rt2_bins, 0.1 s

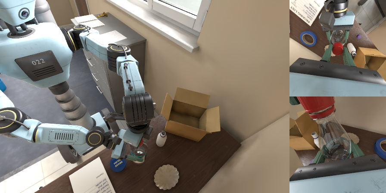R 630 209 123, 65 66 -38, 72 -70 0, 68. L 620 198 243, 0 1 -100, -51 86 0, 33. Camera 777 94 722, -51 39 -77, 58 82 4

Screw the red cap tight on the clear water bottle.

0 128 128 128 128 128 128 104 128 128 128 128 128 128 254
